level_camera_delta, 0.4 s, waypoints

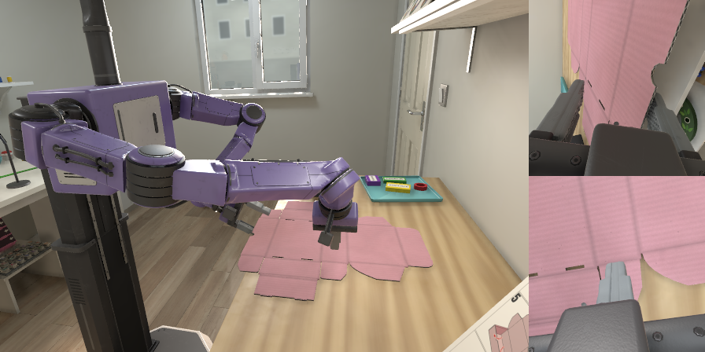R 149 416 686, 10 91 40, 98 -1 -22, 0. L -32 461 894, 88 44 -20, -43 90 9, 72. Base. Camera 1305, -2 33 94, 100 5 0

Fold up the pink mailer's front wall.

R500500500500500500500 L500500500501501501460 B500500500
